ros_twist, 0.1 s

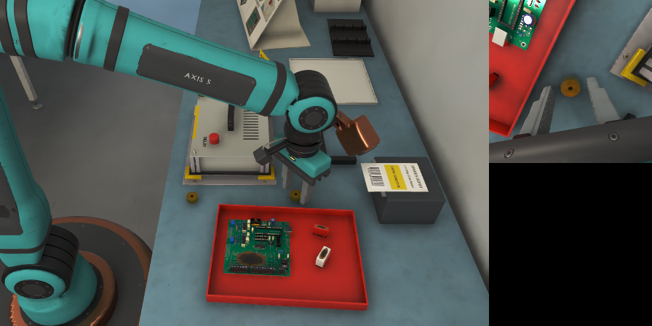R 623 114 24, 0 0 -100, -71 70 0, 42. Camera 582 -466 671, -8 70 -70, 99 11 0

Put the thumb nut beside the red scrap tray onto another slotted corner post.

twist: {linear: {x: 0.000, y: 0.001, z: -0.006}, angular: {x: 0.00, y: 0.00, z: 0.00}}
gripper: {position: 0.042}
